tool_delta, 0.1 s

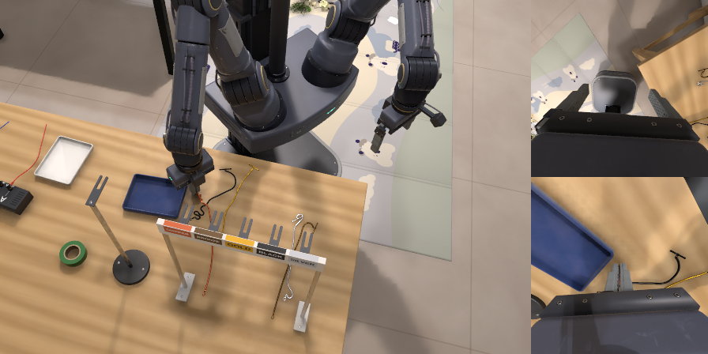R -163 1068 615, 0 100 0, 81 0 59, 2. L 349 939 705, 0 100 0, -77 0 -64, 110. Camera 1871, 2 85 52, 100 -3 0

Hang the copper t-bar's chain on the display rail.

R492498455502498493498 L500500500500500500500
